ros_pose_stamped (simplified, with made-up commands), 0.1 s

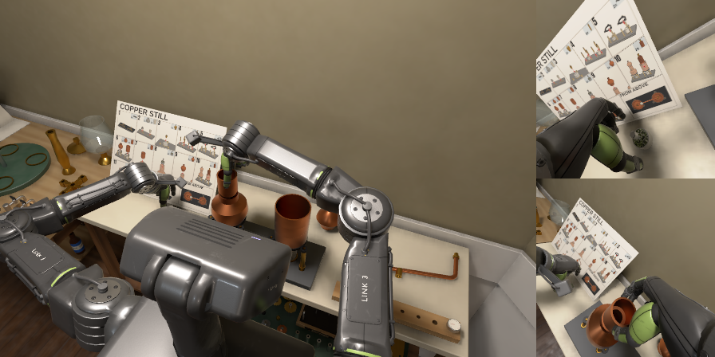R 485 219 269, -8 15 -98, 91 41 -1, 47, tips 15 16 124, 24 78 125, 6 78 125, -10 43 56, -22 42 51. L 482 437 83, 0 0 -100, -95 -32 0, 53, tips 15 0 124, 15 -91 125, 6 -44 74, -10 -40 66, -22 -39 60. Base. Camera -141 -159 909, 69 29 -67, 39 -92 1
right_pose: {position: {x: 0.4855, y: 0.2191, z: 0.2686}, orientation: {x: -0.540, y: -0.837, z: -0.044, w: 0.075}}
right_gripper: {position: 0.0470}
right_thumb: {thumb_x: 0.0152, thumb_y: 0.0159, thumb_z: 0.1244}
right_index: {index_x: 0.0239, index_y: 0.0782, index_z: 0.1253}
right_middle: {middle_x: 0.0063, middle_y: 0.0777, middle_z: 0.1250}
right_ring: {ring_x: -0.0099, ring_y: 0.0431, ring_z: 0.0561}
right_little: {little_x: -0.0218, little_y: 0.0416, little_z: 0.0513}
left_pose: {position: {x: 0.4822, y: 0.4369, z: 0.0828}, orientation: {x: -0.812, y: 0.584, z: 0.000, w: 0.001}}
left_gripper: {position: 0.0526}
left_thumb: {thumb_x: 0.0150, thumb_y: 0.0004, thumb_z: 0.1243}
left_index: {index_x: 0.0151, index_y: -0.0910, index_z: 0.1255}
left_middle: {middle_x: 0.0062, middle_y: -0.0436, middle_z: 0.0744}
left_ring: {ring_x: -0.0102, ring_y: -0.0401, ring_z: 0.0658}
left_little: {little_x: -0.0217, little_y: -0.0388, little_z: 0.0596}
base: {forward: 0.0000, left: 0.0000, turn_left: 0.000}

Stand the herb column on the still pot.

right_pose: {position: {x: 0.4859, y: 0.2194, z: 0.2633}, orientation: {x: -0.540, y: -0.837, z: -0.044, w: 0.075}}
right_gripper: {position: 0.0321}
right_thumb: {thumb_x: 0.0163, thumb_y: 0.0369, thumb_z: 0.1204}
right_index: {index_x: 0.0227, index_y: 0.0670, index_z: 0.1235}
right_middle: {middle_x: 0.0062, middle_y: 0.0675, middle_z: 0.1221}
right_ring: {ring_x: -0.0101, ring_y: 0.0426, ring_z: 0.0556}
right_little: {little_x: -0.0213, little_y: 0.0411, little_z: 0.0517}
left_gripper: {position: 0.0359}
left_thumb: {thumb_x: 0.0150, thumb_y: -0.0126, thumb_z: 0.1243}
left_index: {index_x: 0.0152, index_y: -0.0790, index_z: 0.1255}
left_middle: {middle_x: 0.0062, middle_y: -0.0437, middle_z: 0.0744}
left_ring: {ring_x: -0.0103, ring_y: -0.0398, ring_z: 0.0662}
left_little: {little_x: -0.0215, little_y: -0.0388, little_z: 0.0596}
